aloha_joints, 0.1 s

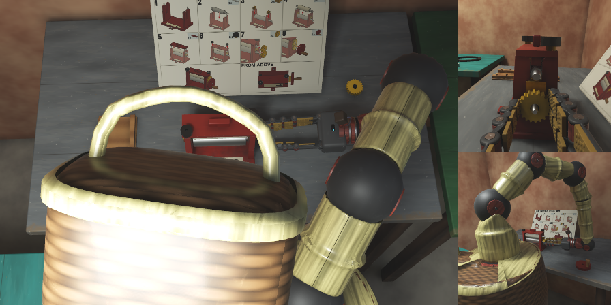R joints 44 49 40 80 59 90 5, 464 -85 73, 22 97 -10, 97 -21 8, 38. Torso joints 256. Base. Camera -95 162 1414, 37 -10 -92, -25 -97 0
[0.760, 0.850, 0.701, 1.397, 1.026, 1.572, 0.087, 0.29, 0.256, 0.000, 0.000, 0.000]

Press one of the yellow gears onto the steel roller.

[0.761, 0.851, 0.701, 1.397, 1.025, 1.573, 0.087, 0.22, 0.256, 0.000, 0.000, 0.000]
